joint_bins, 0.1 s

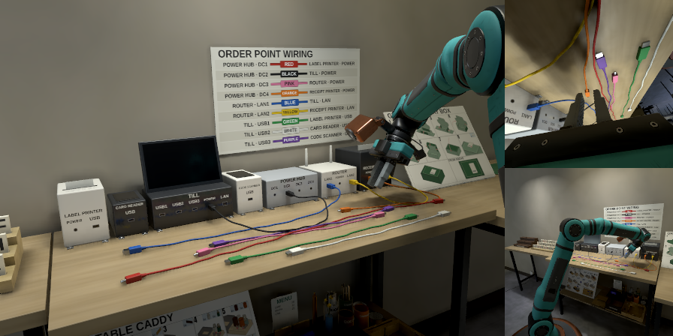R joints 27 22 85 28 92 -125, 767 -247 73, -4 54 -84, -100 -7 0, 19. Camera -97 413 330, 93 -32 -19, -34 -94 -5

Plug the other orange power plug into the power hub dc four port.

124 125 132 129 125 130 43
